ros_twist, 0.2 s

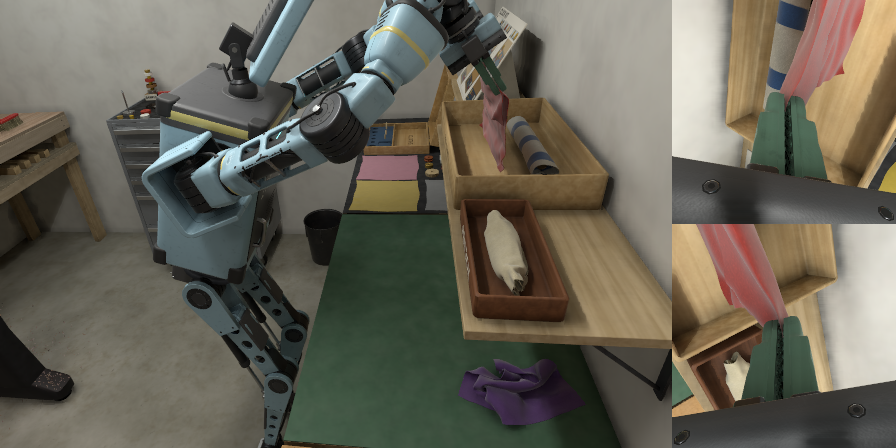R 639 -155 582, 56 -2 -83, 83 -3 56, 2. L 638 102 582, 57 -2 -82, -82 5 -57, 2. Base. Camera 461 -1073 833, -15 84 -52, 99 13 -8

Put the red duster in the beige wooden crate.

right_twist: {linear: {x: -0.010, y: -0.001, z: -0.087}, angular: {x: 0.00, y: 0.00, z: 0.00}}
right_gripper: {position: 0.000}
left_twist: {linear: {x: -0.006, y: 0.005, z: -0.087}, angular: {x: 0.00, y: 0.00, z: 0.00}}
left_gripper: {position: 0.001}
cmd_vel: {linear: {x: 0.000, y: 0.000}, angular: {z: 0.00}}
